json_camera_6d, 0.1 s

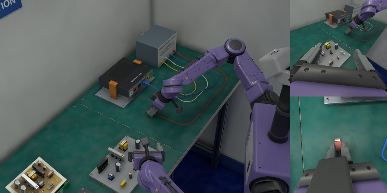R 33 68 1750, -40 53 74, 43 -61 67, 19. L -4 186 1390, -12 -32 94, 99 0 13, 94. Base. Camera 2084, -2 -75 -67
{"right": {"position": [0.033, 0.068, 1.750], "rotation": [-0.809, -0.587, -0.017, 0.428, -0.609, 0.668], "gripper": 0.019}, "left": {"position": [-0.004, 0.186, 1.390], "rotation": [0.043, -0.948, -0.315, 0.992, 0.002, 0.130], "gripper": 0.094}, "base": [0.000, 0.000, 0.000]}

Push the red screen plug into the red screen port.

{"right": {"position": [0.032, 0.059, 1.744], "rotation": [-0.806, -0.592, -0.012, 0.435, -0.606, 0.666], "gripper": 0.000}, "left": {"position": [-0.004, 0.186, 1.390], "rotation": [0.043, -0.948, -0.315, 0.992, 0.002, 0.130], "gripper": 0.094}, "base": [0.000, 0.000, 0.000]}
